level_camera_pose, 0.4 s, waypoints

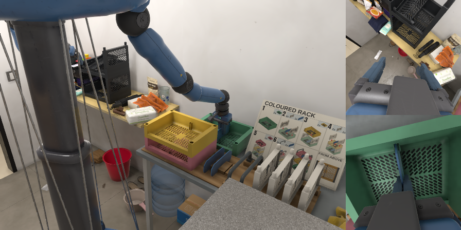R 275 778 1354, 11 99 13, 77 0 -64, 7. L -588 452 1606, 5 76 64, 100 0 -8, 94. Base. Camera 1624, 0 45 89, 100 0 0
R569694589511599513577500436007 L353613652505576564600500492094 B500500500

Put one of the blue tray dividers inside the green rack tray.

R569695588511599513577500436026
